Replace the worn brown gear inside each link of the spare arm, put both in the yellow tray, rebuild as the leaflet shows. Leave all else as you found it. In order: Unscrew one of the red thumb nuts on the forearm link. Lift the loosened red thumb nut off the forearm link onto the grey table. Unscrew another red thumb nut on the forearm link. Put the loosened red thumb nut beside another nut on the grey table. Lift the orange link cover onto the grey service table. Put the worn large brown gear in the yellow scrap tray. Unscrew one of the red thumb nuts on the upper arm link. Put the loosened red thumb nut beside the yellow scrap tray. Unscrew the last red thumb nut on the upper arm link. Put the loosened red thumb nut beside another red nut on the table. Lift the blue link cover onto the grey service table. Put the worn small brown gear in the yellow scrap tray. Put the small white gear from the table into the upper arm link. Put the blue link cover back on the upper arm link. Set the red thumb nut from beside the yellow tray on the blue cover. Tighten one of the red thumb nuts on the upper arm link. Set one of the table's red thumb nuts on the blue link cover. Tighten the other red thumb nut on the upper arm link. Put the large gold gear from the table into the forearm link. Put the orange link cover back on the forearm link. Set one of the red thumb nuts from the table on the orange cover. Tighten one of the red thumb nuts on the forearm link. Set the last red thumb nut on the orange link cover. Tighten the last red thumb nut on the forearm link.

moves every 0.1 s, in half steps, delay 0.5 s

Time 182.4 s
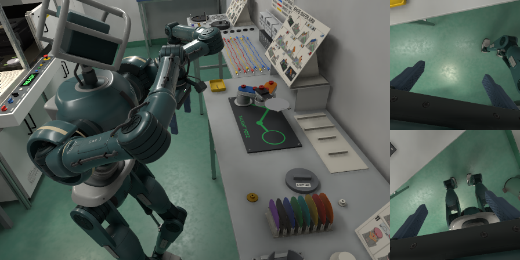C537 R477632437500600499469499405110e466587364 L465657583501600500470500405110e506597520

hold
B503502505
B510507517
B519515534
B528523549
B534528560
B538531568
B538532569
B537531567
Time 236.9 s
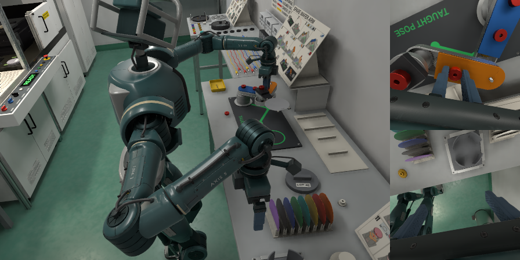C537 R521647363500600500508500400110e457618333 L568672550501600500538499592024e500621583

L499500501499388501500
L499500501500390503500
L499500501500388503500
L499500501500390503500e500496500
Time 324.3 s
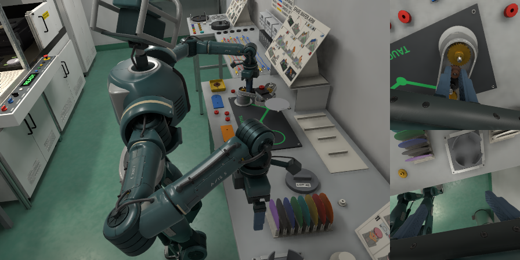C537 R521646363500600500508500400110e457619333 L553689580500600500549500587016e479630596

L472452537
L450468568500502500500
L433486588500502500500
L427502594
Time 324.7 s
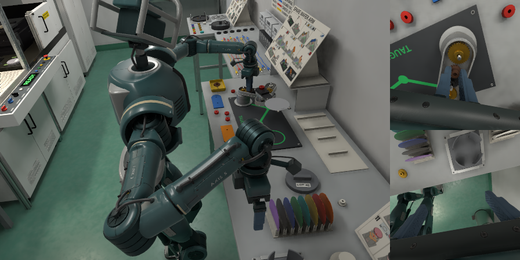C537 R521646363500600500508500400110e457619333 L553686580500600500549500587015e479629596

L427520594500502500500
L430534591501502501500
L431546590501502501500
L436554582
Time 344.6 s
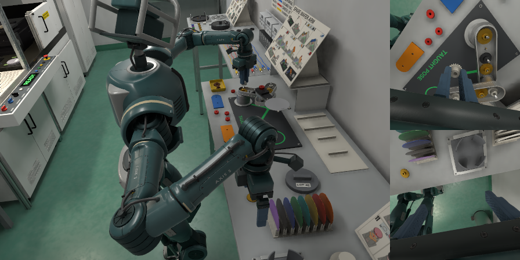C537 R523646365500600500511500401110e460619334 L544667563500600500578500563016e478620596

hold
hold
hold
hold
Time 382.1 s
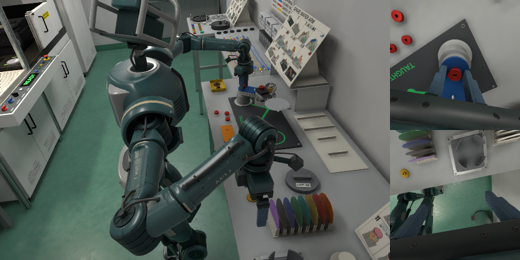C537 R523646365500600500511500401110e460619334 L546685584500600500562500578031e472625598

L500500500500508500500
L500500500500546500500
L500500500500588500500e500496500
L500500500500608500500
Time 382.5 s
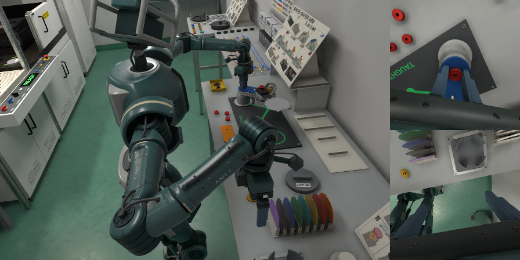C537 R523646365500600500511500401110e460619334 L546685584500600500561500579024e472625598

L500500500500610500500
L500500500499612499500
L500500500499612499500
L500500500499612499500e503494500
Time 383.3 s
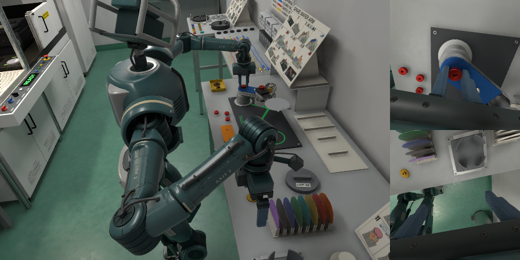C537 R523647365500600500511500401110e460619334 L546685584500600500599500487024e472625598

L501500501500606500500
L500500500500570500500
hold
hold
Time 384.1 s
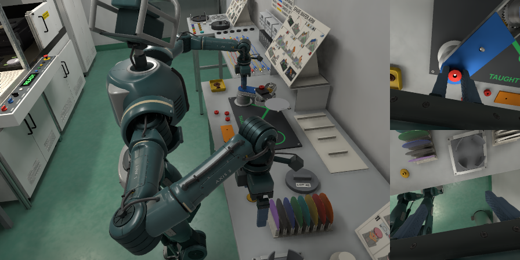C537 R523647365500600500511500401110e460619334 L546685584500600500503500400023e472625598

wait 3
L500492500
L501476501
L493464496500484500504
L479460490500456500500
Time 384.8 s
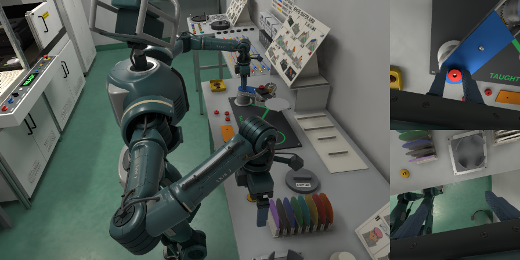C537 R523646365500600500511500401110e460619334 L546685584500600500503500400029e472625598

L467472485500432500500
L463492480499418501500e470492510
L457512478500410503500e468492510
L455522475499406501500
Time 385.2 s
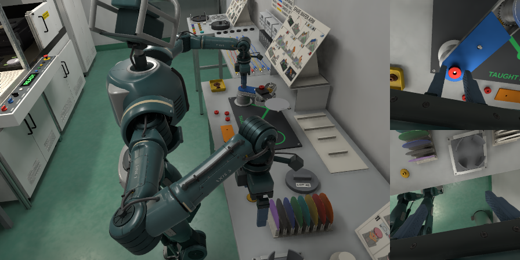C537 R523646365500600500511500401110e460619334 L546682584500600500503500400032e472624598

L446530472500402500500
L440538469500400500500
L435542467499400501500
L433542465499400501500
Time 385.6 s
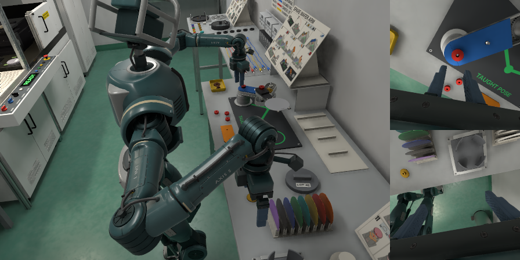C537 R523647365500600500511500401110e460619334 L539678580500600500552500415033e467622600

L435542467499402501500
L435544467500402500500
L443538469500414500500
L456528476499436501500
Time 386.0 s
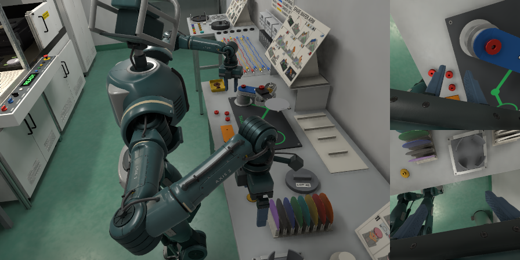C537 R523646365500600500511500401110e460619334 L527685574500600501595500470036e459622602

L473518485499460501500
L489508494500482500500
hold
hold
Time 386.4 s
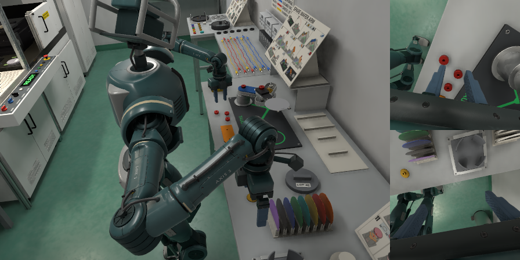C537 R523646365500600500511500401110e460619334 L513694567500600501592500540036e450623603

hold
L501520501500502500497
L503540503
L501554501
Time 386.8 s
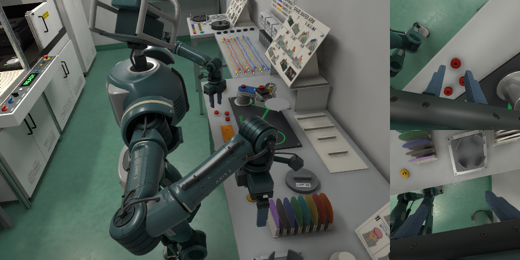C537 R523646365500600500511500401110e460619334 L509697564500600500579500562036e447623603

L501554501
L500538500
L500516500499500499477
hold
L500500500
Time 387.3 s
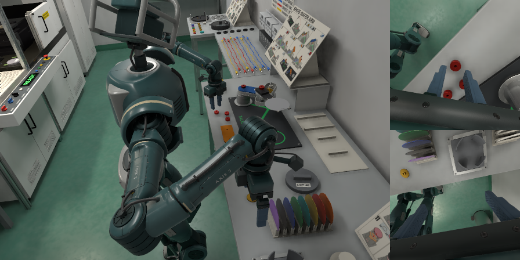C537 R523646365500600500511500401110e460619334 L509702565500600500579500561033e448624603

hold
L500498500
L500482500500498500500
L503460500500490500500
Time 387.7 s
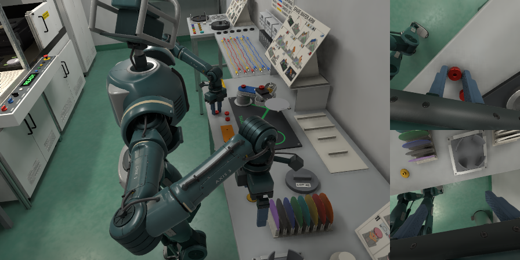C537 R523646365500600500511500401110e460619334 L509710565500600500579500561025e450626603

L513442501501458501500
L524434507501424501500
L531440508499404501500
L535452507499398501500
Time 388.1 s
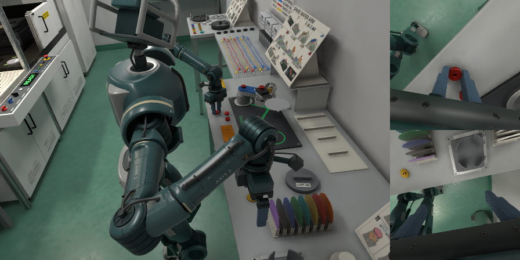C537 R523646365500600500511500401110e460619334 L509709565500600500579500561023e450626603

L541456507501392501500e531494500
L547454510501390501500
L552454512500392500500
L557456511500394500500
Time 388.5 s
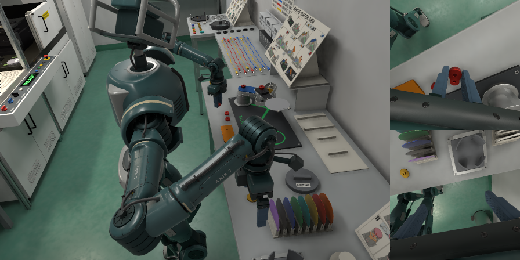C537 R523646365500600500511500401110e460619334 L512697565500600500550500586023e449624603

L564460512500392500500
L569466515500390500500
L568474514500392500500e556496485
L567478512500392500500e555492484
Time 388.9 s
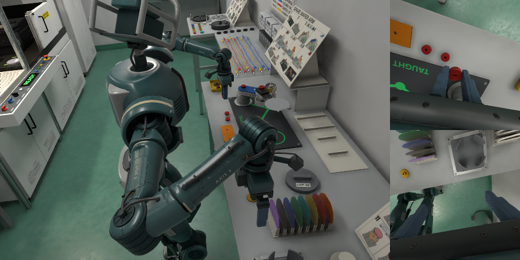C537 R523646365500600500511500401110e460619334 L520688567500600500483500599023e454623602

L565484514500392500500
L565490514500392500500
L569494515500390500500
L568496514500394500500
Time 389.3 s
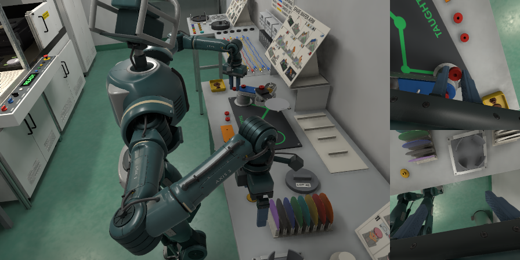C537 R523646365500600500511500401110e460619334 L535679570500600500413500549023e464623601

L561498512500408500500
L547500510503430500500
L525500505501462499500
L510500501500486500500
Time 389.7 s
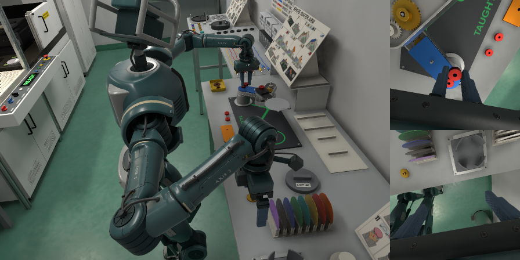C537 R523646365500600500511500401110e460619334 L549676573500600500404500472023e476623597

hold
hold
hold
hold
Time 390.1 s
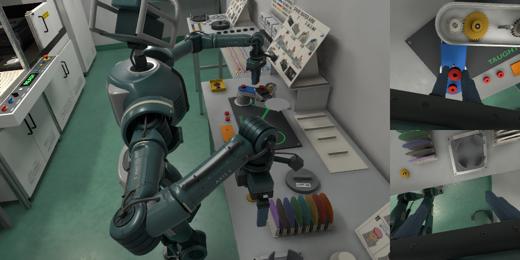C537 R523646365500600500511500401110e460619334 L561675575500600500438500422023e486623591

L494512503500490500500
L492524506500482500500
L492532506500484500500
L496530504
L499524501
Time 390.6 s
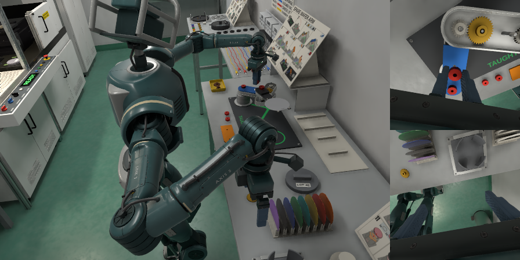C537 R523646365500600500511500401110e460619334 L561675575500600500440500420023e487623591

L500518500
L500514500
L500512500500506500500
L500508500501544499500
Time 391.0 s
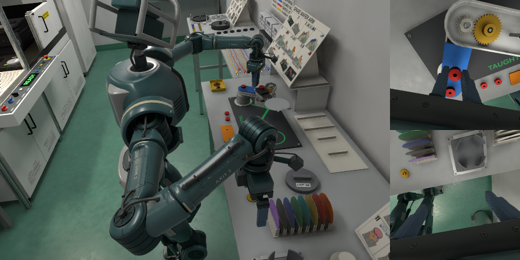C537 R523646365500600500511500401110e460619334 L560678576500600500446500416023e486625591

L500504500501586499500
L500504500500608500500e496494501
L500504500500612500500
L500504500499614499500
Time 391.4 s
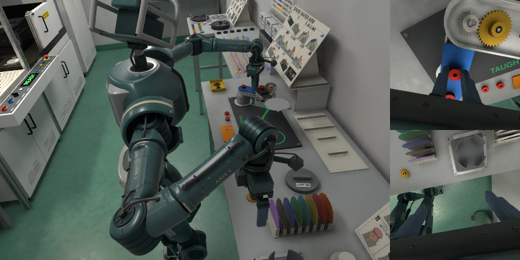C537 R523646365500600500511500401110e460619334 L560684576500600500448500415023e486627591

L500504500499614499500
L500504500500614497500
L500504500500612497500
L500504500500612497500
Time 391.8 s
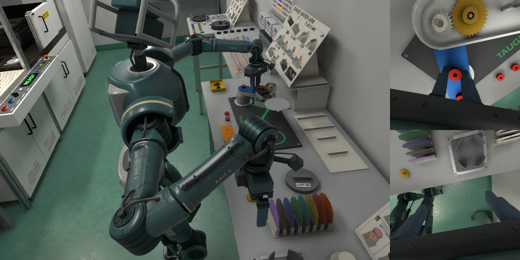C537 R523646365500600500511500401110e460619334 L560684576500600500413500451023e486626591

L500504500501612499500
L500504500500614500500
L500504500500612500500e500496500
L500504500499612499500
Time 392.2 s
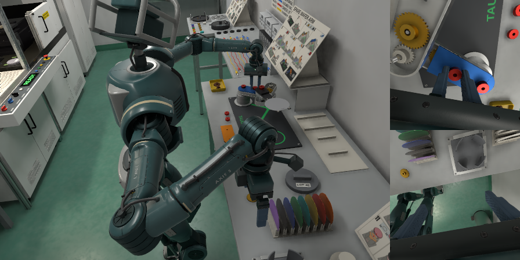C537 R523647365500600500511500401110e460619334 L560684576500600500405500531023e486626591

L500504500499614499500
L500504500500614500500
L500504500500612500500
L500504500499614499500
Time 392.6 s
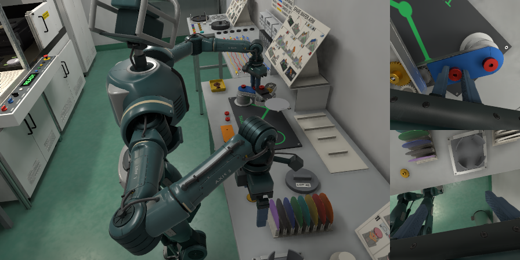C537 R523646365500600500511500401110e460619334 L560684576500600500448500586023e486626591

L500504500500614497500
L500504500501612499500e499494501
L500504500501612499500
L500504500500614500500
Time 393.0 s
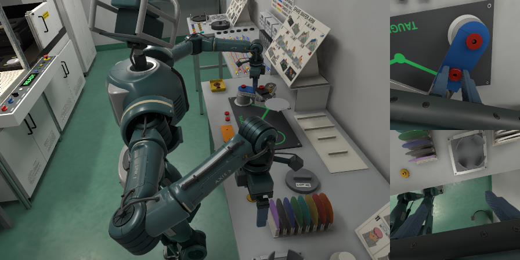C537 R523646365500600500511500401110e460619334 L560684576500600500527500596023e486626591

L500504500500612500500
L500504500500612500500
L500504500500612500500
L500504500499612499500
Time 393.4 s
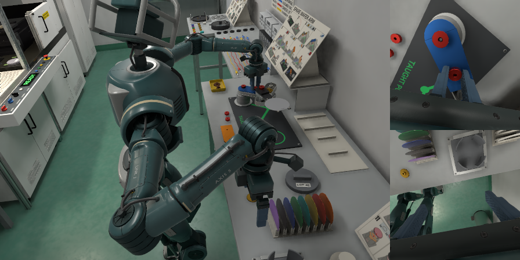C537 R523646365500600500511500401110e460619334 L560684576500600500589500546023e486625591

L500504500499612499500
L500504500500612497500
L500504500500606497500e501494501
L500504500500568500500
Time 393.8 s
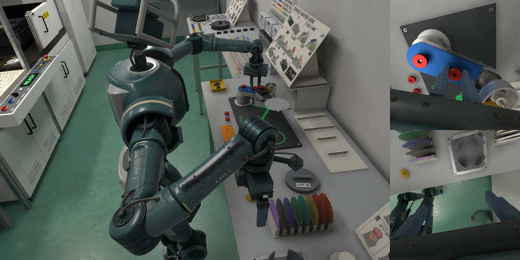C537 R523646365500600500511500401110e460619334 L560684576500600500590500457023e486625591

hold
hold
hold
L500504500500500500510
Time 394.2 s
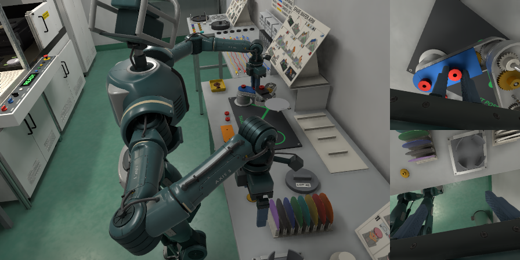C537 R523646365500600500511500401110e460619334 L560684576500600500531500405023e486625591

L500504500500500500508
hold
hold
L500500500500476500500
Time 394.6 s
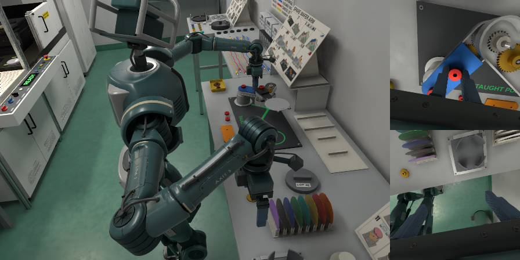C537 R523646365500600500511500401110e460619334 L560684576500600500501500400023e486624591

L500500500500432500500
L500500500499402501500
L500500500499392501500
L500500500500390500500
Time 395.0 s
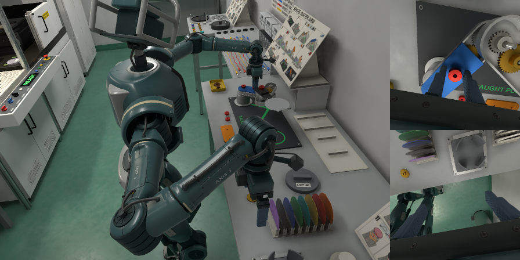C537 R523646365500600500511500401110e460619334 L560685576500600500501500400031e486624591

L500500500500388500500
L500500500499388501500
L500500500499388501500
L500498500500390500500e503494500
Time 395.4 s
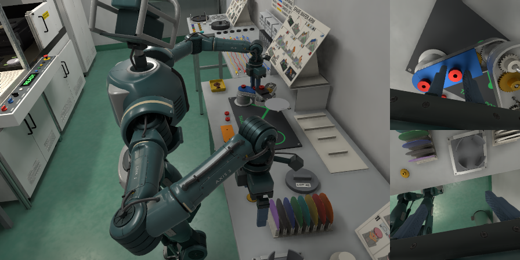C537 R523646365500600500511500401110e460619334 L560685576500600500551500414031e486625591

L500498500500388500500
L500498500499390501500
L500502500499390501500
L500502500500390500500
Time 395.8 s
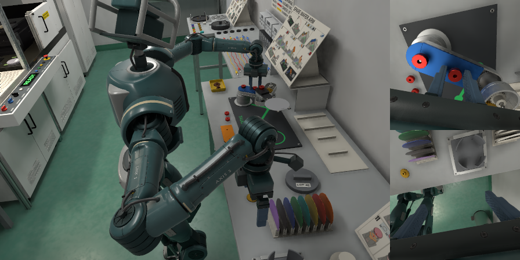C537 R523646365500600500511500401110e460619334 L560685576500600500598500478031e486626591

L500500500501388501500
L500498500499388501500
L500500500500388500500
L500500500500388500500e499496501
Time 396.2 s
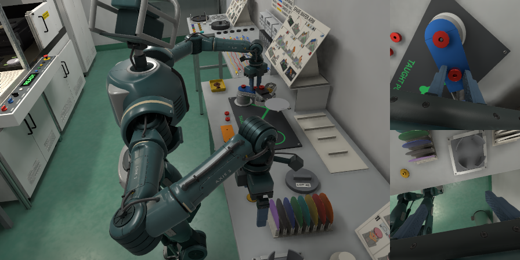C537 R523646365500600500511500401110e460619334 L560684576500600500583500556031e486625591

L500500500499390501500
L500500500499390501500
L500500500501388501500
L500500500501388501500
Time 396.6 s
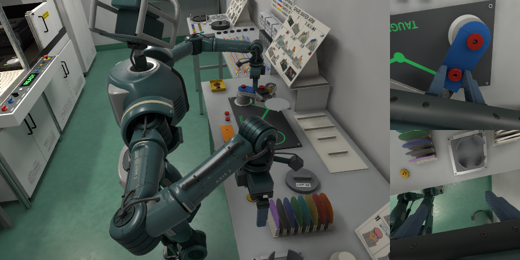C537 R523646365500600500511500401110e460619334 L560684576500600500515500599031e486626591

L500500500500390500500
L500500500500390500500
L500500500499388501500
L500500500499390501500e500496500
